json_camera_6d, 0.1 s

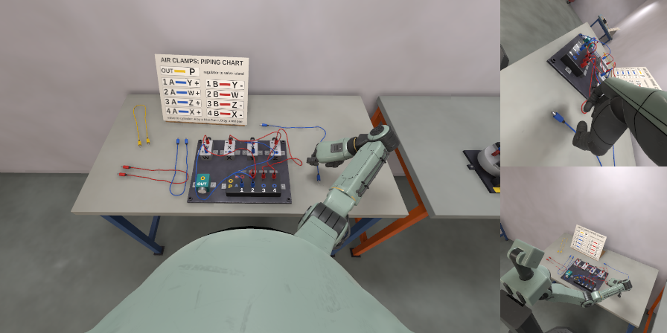R 287 -8 901, 4 30 95, -99 -11 8, 12, tips 22 34 129, 23 79 131, 8 52 89, -13 48 80. Base. Head 0 56. Camera 811, 0 -56 -83
{"arm": {"position": [0.287, -0.008, 0.901], "rotation": [-0.130, 0.947, -0.294, -0.991, -0.113, 0.076], "gripper": 0.012, "thumb": [0.022, 0.034, 0.129], "index": [0.023, 0.079, 0.131], "middle": [0.008, 0.052, 0.089], "ring": [-0.013, 0.048, 0.080]}, "base": [0.000, 0.000, 0.000], "head": [0.001, 0.977]}

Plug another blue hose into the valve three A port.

{"arm": {"position": [0.287, -0.006, 0.899], "rotation": [-0.237, 0.927, -0.291, -0.969, -0.204, 0.139], "gripper": 0.011, "thumb": [0.022, 0.035, 0.129], "index": [0.023, 0.078, 0.131], "middle": [0.008, 0.053, 0.089], "ring": [-0.013, 0.048, 0.080]}, "base": [0.000, 0.000, 0.000], "head": [0.001, 0.977]}
